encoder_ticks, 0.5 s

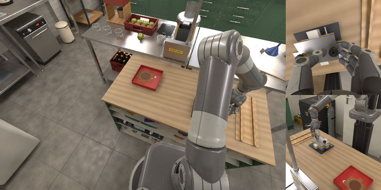R joints -12 52 -51 105 36 58 33, 542 -238 970, 0 -1 -100, -39 -92 1, 43, tips 0 -34 176, 30 31 178, 0 32 178, -30 31 178. Torso joints 873. Base. Camera 8 175 1729, 53 14 -83, 26 -97 0
1909,2634,1470,3244,2462,2711,2425,43,0,-34,176,30,31,178,0,32,178,-30,31,178,873,0,0,2048

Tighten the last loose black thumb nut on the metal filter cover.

2034,2553,1644,3243,2320,2614,1856,43,0,-35,175,30,31,178,0,32,179,-30,31,178,874,0,0,2048
